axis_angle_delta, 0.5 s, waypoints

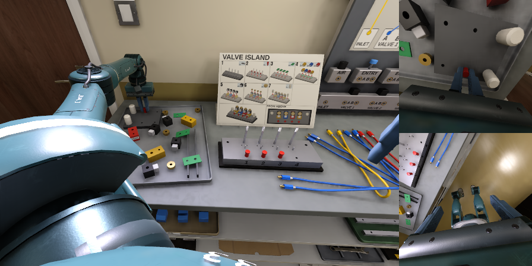R 349 -51 1206, 0 0 -100, 0 -100 0, 110. L 380 728 938, 0 0 -100, -74 67 0, 14. Base. Head 46 40. Camera 89 61 1357, 54 55 -64, 72 -70 0

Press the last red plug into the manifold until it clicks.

left position: 0.3 -0.9 6.2; gripper: 0.0
base: 0.0 0.0 0.0
head: -0.1 0.0
